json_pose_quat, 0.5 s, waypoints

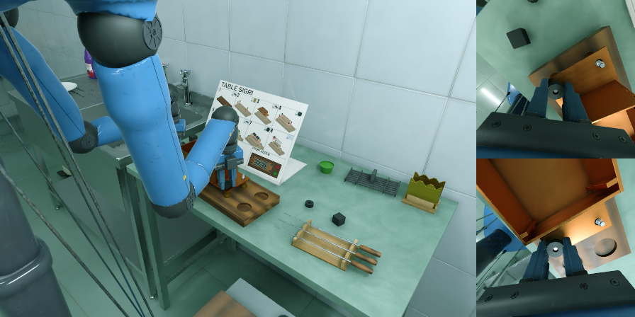R 460 -113 84, 0 0 -100, 86 -51 0, 26. L 512 169 83, 0 0 -100, 60 -80 0, 26. Base. Camera -246 -651 704, 70 49 -51, 57 -82 0
{"right": {"position": [0.460, -0.113, 0.084], "rotation": [0.001, 0.870, 0.494, 0.001], "gripper": 0.026}, "left": {"position": [0.512, 0.169, 0.083], "rotation": [0.002, -0.949, -0.314, 0.000], "gripper": 0.026}, "base": [0.000, 0.000, 0.000]}

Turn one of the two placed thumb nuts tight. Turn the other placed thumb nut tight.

{"right": {"position": [0.459, -0.112, 0.084], "rotation": [0.001, 0.973, 0.229, 0.001], "gripper": 0.041}, "left": {"position": [0.511, 0.168, 0.084], "rotation": [0.002, -0.999, -0.039, 0.000], "gripper": 0.041}}
